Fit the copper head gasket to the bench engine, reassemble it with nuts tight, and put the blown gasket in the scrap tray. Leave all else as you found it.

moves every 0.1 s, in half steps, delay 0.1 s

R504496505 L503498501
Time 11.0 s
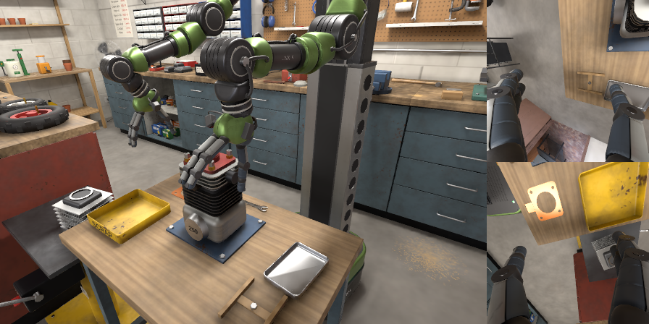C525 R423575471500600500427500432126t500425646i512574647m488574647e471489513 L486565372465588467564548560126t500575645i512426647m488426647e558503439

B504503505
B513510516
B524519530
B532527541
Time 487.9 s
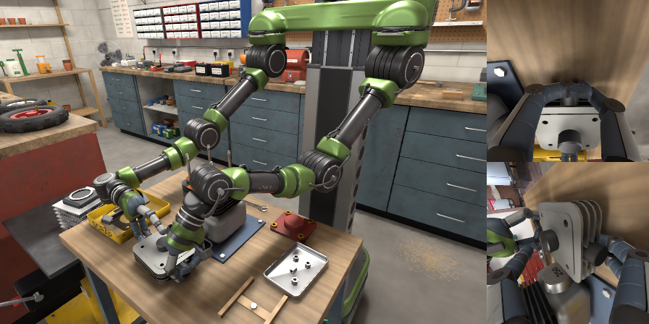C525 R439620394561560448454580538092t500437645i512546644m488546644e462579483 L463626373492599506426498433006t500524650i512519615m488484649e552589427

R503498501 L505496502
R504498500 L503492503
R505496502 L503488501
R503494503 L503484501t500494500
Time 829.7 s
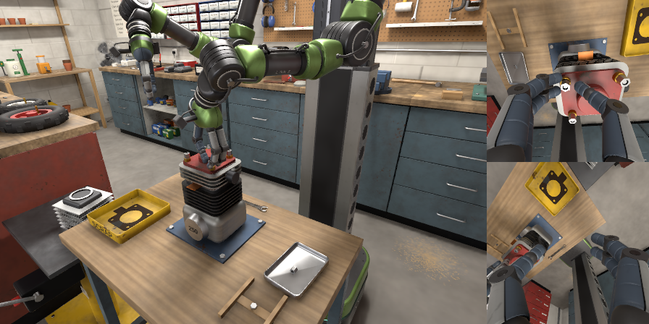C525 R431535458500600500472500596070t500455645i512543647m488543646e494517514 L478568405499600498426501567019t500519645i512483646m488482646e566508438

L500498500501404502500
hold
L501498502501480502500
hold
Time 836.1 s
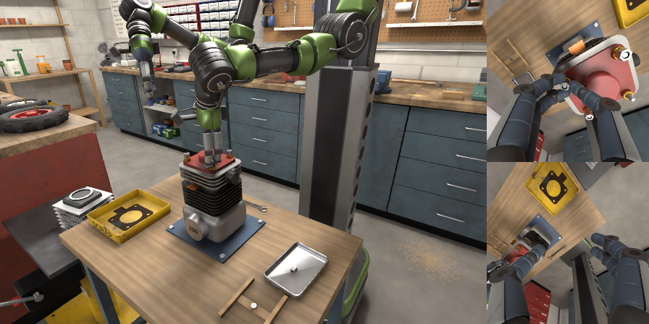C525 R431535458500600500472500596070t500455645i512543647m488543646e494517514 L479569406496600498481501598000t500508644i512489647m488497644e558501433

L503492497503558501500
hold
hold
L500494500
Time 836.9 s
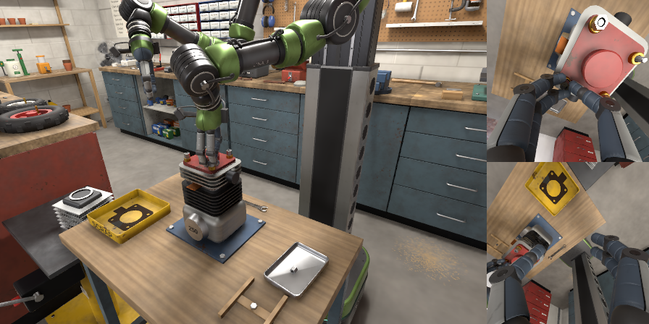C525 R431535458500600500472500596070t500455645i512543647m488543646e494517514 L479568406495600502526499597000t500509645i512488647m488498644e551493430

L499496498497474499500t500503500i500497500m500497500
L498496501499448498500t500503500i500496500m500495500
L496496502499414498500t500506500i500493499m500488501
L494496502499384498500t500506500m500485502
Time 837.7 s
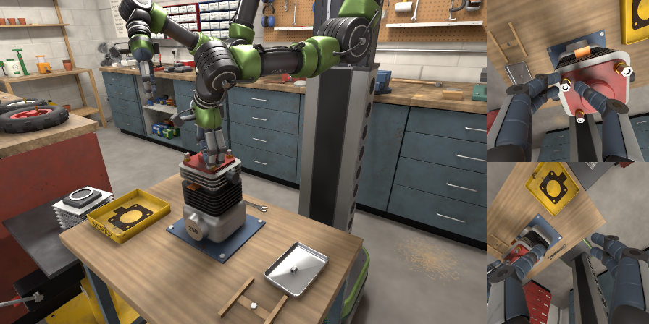C525 R431535458500600500472500596070t500455645i512543647m488543646e494517514 L478568406499600498441501581021t500518645i512482646m488479646e563505436

L501498497503360501500m500504500
L499498498503384501500
L500496500501426502500
hold
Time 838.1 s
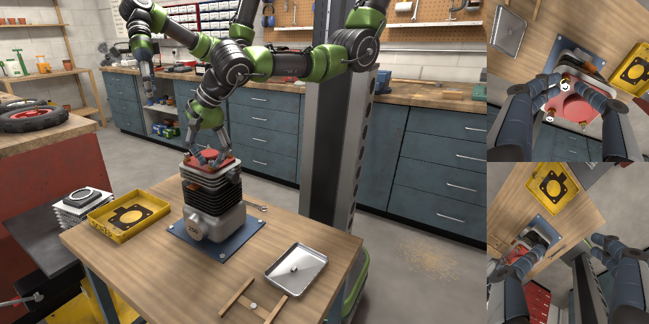C525 R431535458500600500472500596070t500455645i512543647m488543646e494517514 L478568405501600499402501520019t500518645i512482646m488482646e571511442

hold
hold
hold
hold
hold
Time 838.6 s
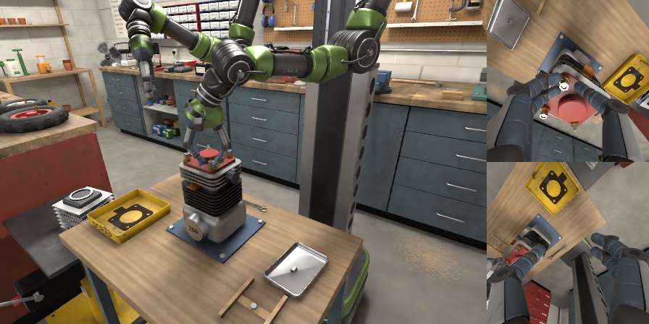C525 R431535458500600500472500596070t500455645i512543647m488543646e494517514 L478568405500600499401500512019t500518645i512482646m488482646e572512444

L505500502
L505502502
hold
hold
hold
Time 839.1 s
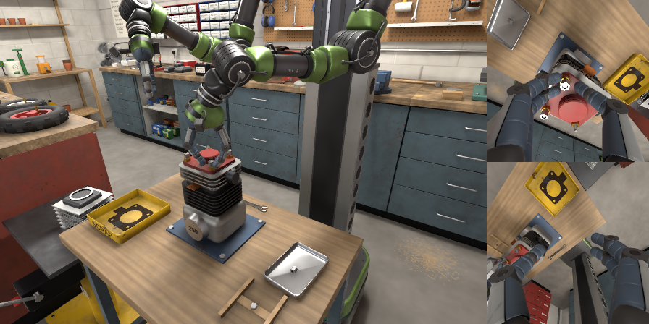C525 R431535458500600500472500596070t500455645i512543647m488543646e494517514 L478568405500600499401500512019t500518645i512482646m488482646e572512444

hold
L504498498500458500500t500496500i500505500m500505500
L506498498503422501500
L504498498501422502500i500505500m500505500
Lt500496501i500505500m500505500
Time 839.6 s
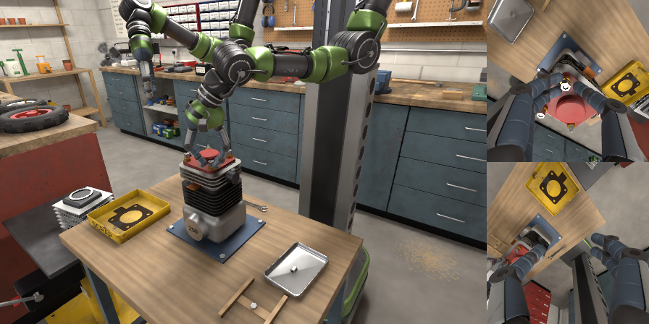C525 R431535458500600500472500596070t500455645i512543647m488543646e494517514 L478569405501600500400501495013t500516645i512485647m488485647e573513445

L503498501500484500500i500505500m500505500
L503500501500508500500t500496500i500501500m500505500
L503500501500550500500t500499499i500501499m500501499
L502500504497594499500t500494497i500505498m500503498
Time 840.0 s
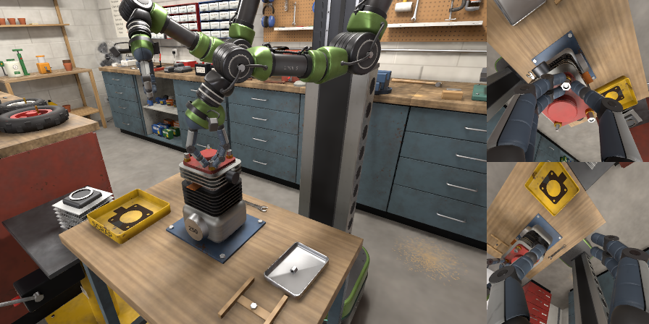C525 R431535458500600500472500596070t500455645i512543647m488543646e494517514 L478568405500600500403500476006t500513646i512489647m488490647e573513446

L502498504496628502500t500491496i500509497m500506497
L502496506497642503500t500490496
L504496505500646504500t500490496i500508497m500505498
L504496505500648504500i500510496m500505498
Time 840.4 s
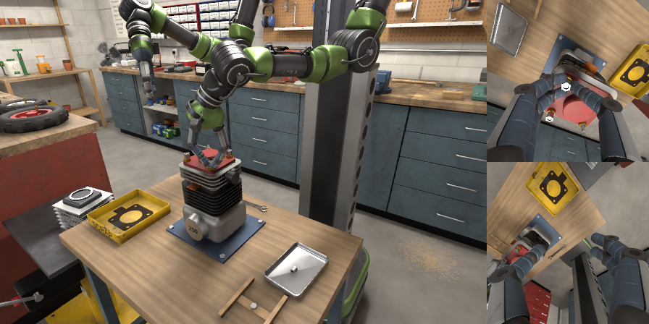C525 R431535458500600500472500596070t500455645i512543647m488543646e494517514 L478569405501600498406501534002t500510645i512490647m488492645e571511442

L505496502500648504500t500490495i500511495m500506498
L505496502500648504500
L506496500500648504500i500512495
L506496500502640504500
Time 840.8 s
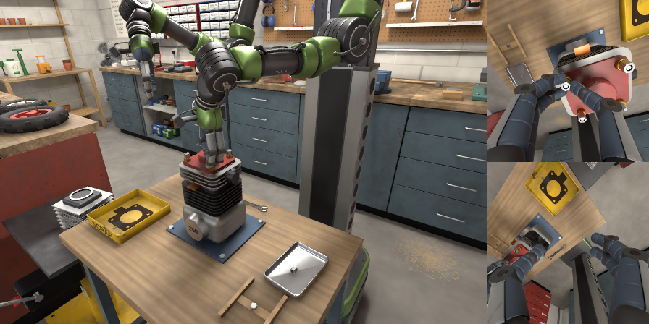C525 R431535458500600500472500596070t500455645i512543647m488543646e494517514 L479569406497600498461501592002t500510644i512489647m488492645e561503435

L504494500503602503500
L503494501503558501500
hold
hold
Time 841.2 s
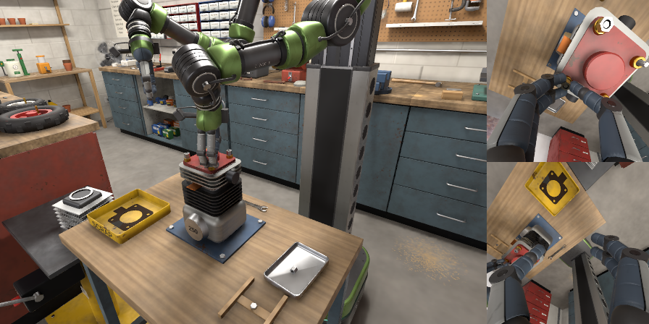C525 R431536458500600500472500596070t500455645i512543647m488543646e494517514 L479569406495600502523499597002t500510644i512489647m488493646e552494430

hold
hold
L501496502498496501500t500495498i500507497m500503499
L501498502498492501500t500501500i500501500m500501500
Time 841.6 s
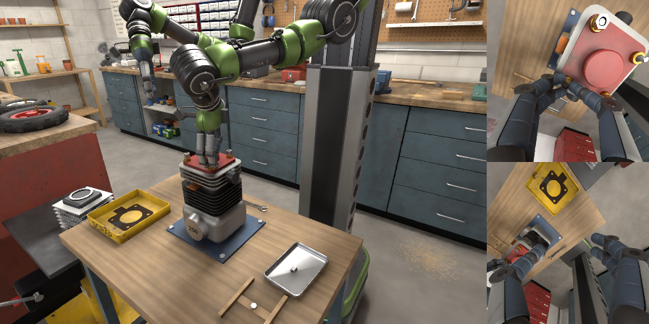C525 R431535458500600500472500596070t500455645i512543647m488543646e494517514 L480569406496600502526499596002t500509644i512489647m488492646e551493430

L501498502498480501500t500502500i500499500m500499500
L498498501498464501500t500503500i500497500m500497500
L498498501497430499500t500504500i500496499m500496499
L496498502499398498500t500505501i500494500m500493500
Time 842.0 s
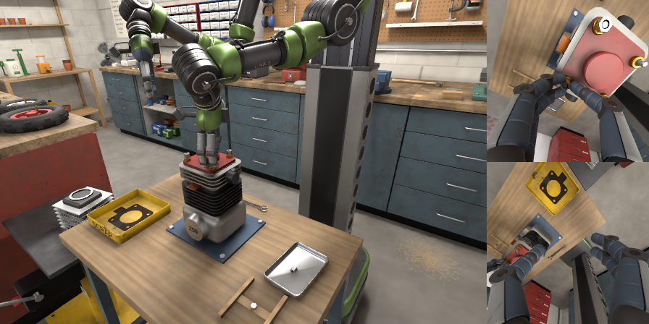C525 R431535458500600500472500596070t500455645i512543647m488543646e494517514 L479568406495600501518500598006t500512644i512487647m488491646e552495430

L498498501501374497500t500505501i500495499m500492500
L498498501501364497500i500498500
L500498500502360499500m500497501
L500498500502360499500t500502501m500500501
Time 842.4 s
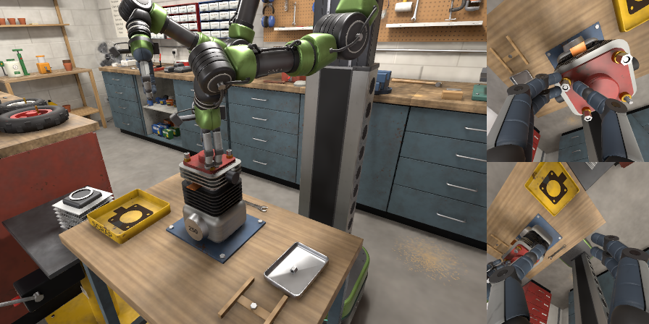C525 R431536458500600500472500596070t500455645i512543647m488543646e494517514 L478568406498600498457501590017t500517645i512482647m488483646e562504435

L502498499503360501500
L499498498503368501500t500501500
L499498498503404501500
hold
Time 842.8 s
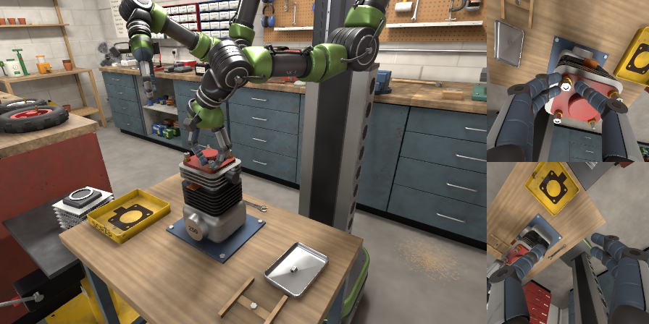C525 R431535458500600500472500596070t500455645i512543647m488543646e494517514 L478568405501600498406501534019t500519646i512482647m488482647e571511442

L501498502501480502500
hold
hold
hold
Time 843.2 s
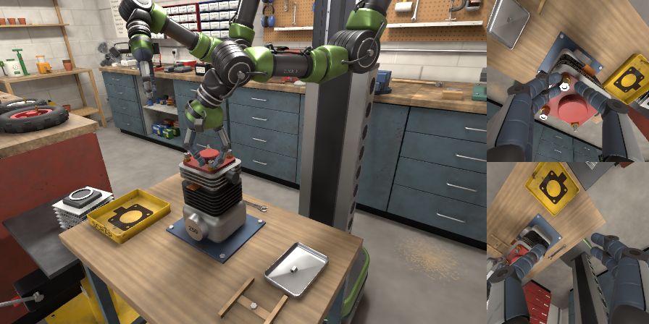C525 R431536458500600500472500596070t500455645i512543647m488543646e494517514 L478568405500600499401500511019t500519645i512482647m488483647e572512444

L504476500
L504454500
L504436500
L503434501
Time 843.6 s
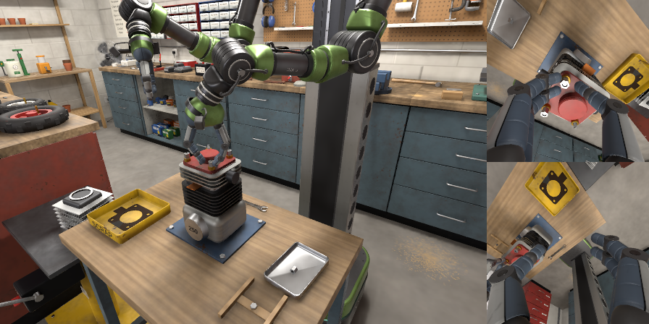C525 R431535458500600500472500596070t500455645i512543647m488543646e494517514 L478566405500600499401500511019t500519645i512482647m488483647e572512444

L503452501
hold
hold
hold
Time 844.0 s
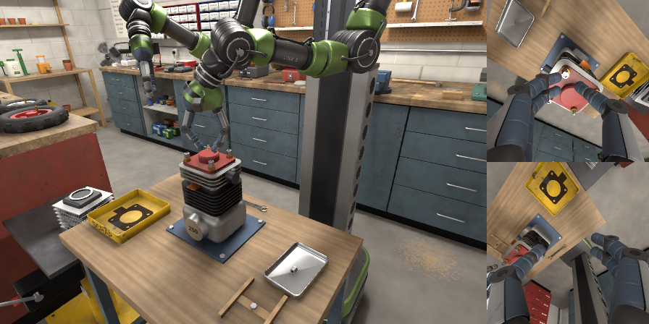C525 R431535458500600500472500596070t500455645i512543647m488543646e494517514 L478557405500600499401500511019t500519645i512482647m488483647e572512444

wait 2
Lm500499500
Lt500508503i500492502m500492502
Lt500523505i500475504m500475504
Lt500543503i500456502m500456502
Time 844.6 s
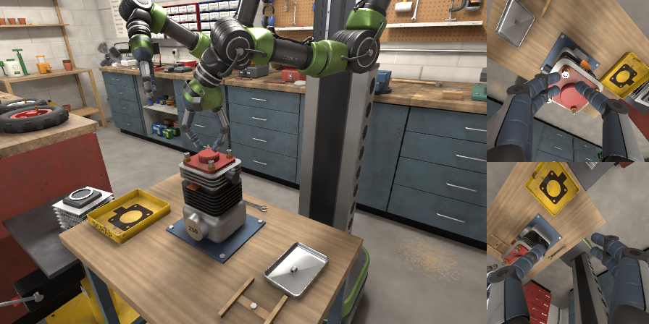C525 R431535458500600500472500596070t500455645i512543647m488543646e494517514 L478557405500600499401500511028t500523647i512478648m488478648e572512443

Lt500543499i500454498m500454498
Lt500530496
Lt500518495i500484496m500484496
hold
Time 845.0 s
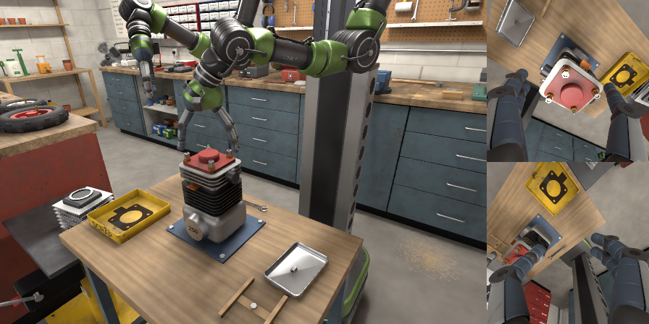C525 R431535458500600500472500596070t500455645i512543647m488543646e494517514 L478557405500600499401500511121t500569648i512430648m488430648e572512443

Lm500497499
L507498497500502500500t500496499i500503499m500503499
L524500485500514500500t500488500i500511500m500511500
L543504469500528500500t500488500i500511500m500511500
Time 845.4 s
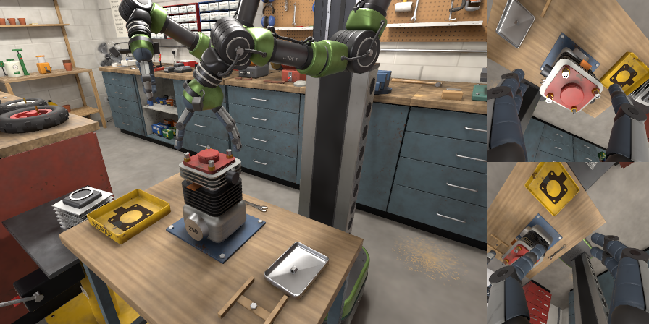C525 R431535458500600500472500596070t500455645i512543647m488543646e494517514 L478557405500600499401500512125t500572645i512429647m488430647e572512443

L569518452500546500500t500488500i500511500m500511500
L587530438500558500500t500488500i500510499m500510499
L595544432500564500500t500488500i500510500m500510500
L599554430500564500500t500488500i500511500m500511500
